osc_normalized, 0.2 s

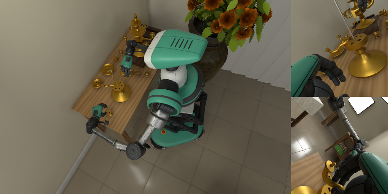R 397 -42 935, 19 40 -90, -19 91 36, 6, tips 15 35 124, 23 56 125, 6 56 125, -10 43 56, -22 42 51. L 495 234 842, -5 -41 -91, -31 87 -38, 22, tips 15 -28 124, 24 -65 125, 7 -66 125, -10 -40 66, -21 -39 59. Base. Camera -24 602 2022, 20 -41 -89, -96 -27 -9

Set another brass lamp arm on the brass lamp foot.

[0.022, 0.163, -0.147, -0.070, 0.041, 0.133, 1.00, 0.000, 0.000, 0.000, 0.000, 0.000, 0.000, 0.000, 0.000, 0.000, 0.000, 0.000, 0.000, 0.000, 0.000, 0.000, 0.000, 0.000, 0.000, 0.000, 0.000, 0.000, 0.53, 0.000, 0.000, 0.000, 0.000, 0.000, 0.000, 0.000, 0.000, 0.000, 0.000, 0.000, 0.000, 0.000, 0.000, 0.000, 0.000, 0.000, 0.000]
